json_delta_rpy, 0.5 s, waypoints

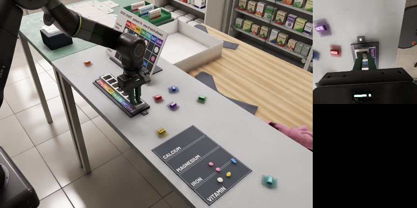R 621 -53 39, 0 0 -100, -99 10 0, 15. Base. Camera 80 -722 729, 54 55 -64, 71 -70 -1

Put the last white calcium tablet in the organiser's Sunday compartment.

{"arm": {"position": {"x": -0.3, "y": -2.1, "z": -0.5}, "rotation": {"roll": 0.2, "pitch": 0.0, "yaw": 0.0}, "grip": 0.11}}
